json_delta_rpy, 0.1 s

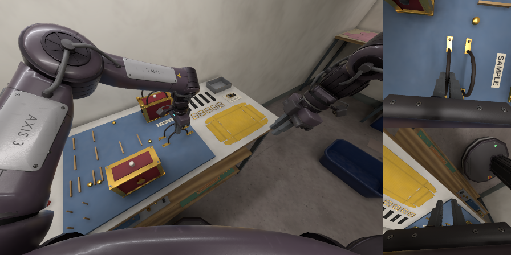R 436 -302 214, 3 34 -94, -100 9 0, 17. L 534 67 83, -9 15 -98, 85 53 0, 7. Base. Head 0 50. Camera 133 -2 587, 64 0 -77, 0 -100 0

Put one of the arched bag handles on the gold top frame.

{"left": {"position": {"x": -0.4, "y": -0.1, "z": 9.4}, "grip": 0.00}}
